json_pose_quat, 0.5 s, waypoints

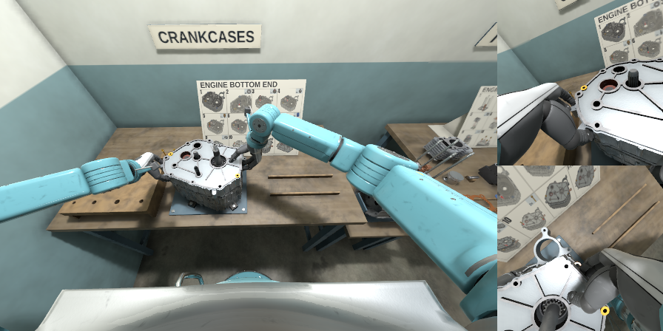R 504 37 176, -4 79 -61, 7 -61 -79, 25, tips 16 27 122, 23 68 124, 5 65 125. L 470 285 170, 16 -30 -94, -91 -42 -2, 30, tips 15 -20 124, 14 -85 124, 7 -45 63. Base. Camera 124 -2 653, 61 -1 -79, -2 -100 0
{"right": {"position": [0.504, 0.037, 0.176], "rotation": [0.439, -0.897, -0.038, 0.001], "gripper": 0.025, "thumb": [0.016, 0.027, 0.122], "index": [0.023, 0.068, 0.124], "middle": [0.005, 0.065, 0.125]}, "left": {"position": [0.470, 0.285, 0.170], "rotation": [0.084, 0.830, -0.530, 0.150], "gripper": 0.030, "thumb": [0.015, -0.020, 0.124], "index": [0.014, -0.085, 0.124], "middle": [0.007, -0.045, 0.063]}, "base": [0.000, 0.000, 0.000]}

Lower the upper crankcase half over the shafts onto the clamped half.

{"right": {"position": [0.504, 0.035, 0.168], "rotation": [0.415, -0.908, -0.046, 0.002], "gripper": 0.009, "thumb": [0.022, 0.072, 0.100], "index": [0.020, 0.041, 0.114], "middle": [0.005, 0.043, 0.111]}, "left": {"position": [0.470, 0.287, 0.168], "rotation": [0.077, 0.831, -0.529, 0.152], "gripper": 0.015, "thumb": [0.022, -0.070, 0.099], "index": [0.024, -0.024, 0.096], "middle": [0.007, -0.045, 0.062]}, "base": [0.000, 0.000, 0.001]}
